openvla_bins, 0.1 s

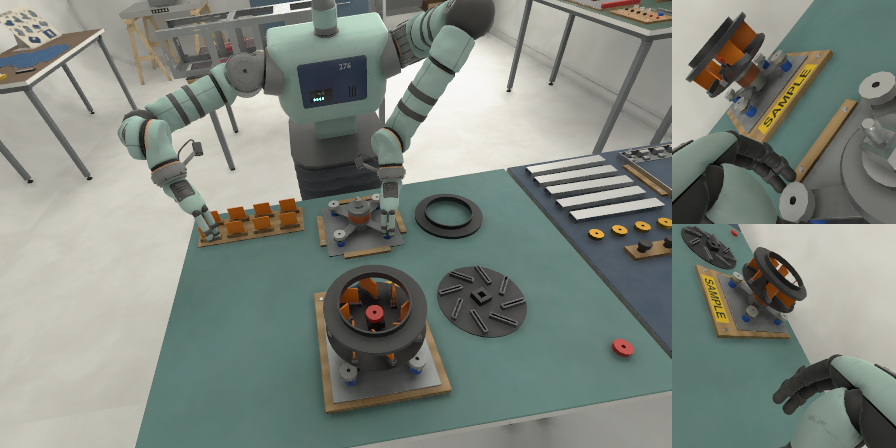R -268 11 731, 10 73 67, 60 50 -63, 42, tips 13 12 104, 20 66 105, 6 67 105. L 128 3 870, 10 74 67, 5 -68 73, 36, tips 13 -15 105, 20 -64 105, 6 -64 105. Base. Camera 644, -10 -73 -67

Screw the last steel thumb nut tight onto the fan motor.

128 128 128 128 128 128 131 128 128 128 128 128 128 128 128 128 128 128 128 128 128 128 93 128 126 128 128 130 128 128 130 128 128 128 128
